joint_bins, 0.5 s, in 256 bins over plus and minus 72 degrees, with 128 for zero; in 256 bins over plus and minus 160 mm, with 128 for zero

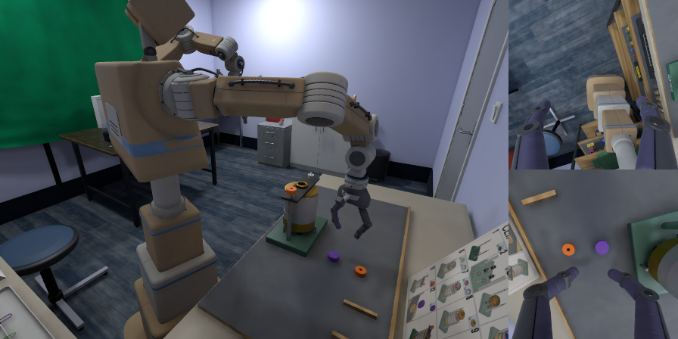R joints 97 61 -124 78 -63 9 14, 372 -519 130, 0 0 -100, -7 100 0, 44, tips 0 -31 146, 0 30 146. L joints 129 10 -120 90 -68 37 -102, 411 148 353, 0 0 -100, 0 -100 0, 126, tips 0 75 146, 0 -74 147. Torso joints 604. Base. Camera -229 -866 590, 55 74 -38, 81 -59 0

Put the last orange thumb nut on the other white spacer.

107 125 132 96 139 139 77 89 128 128 128 128 128 128 128 128 128 128 128 128 128 255 128 128 128 128 128 128 127 128 128 128
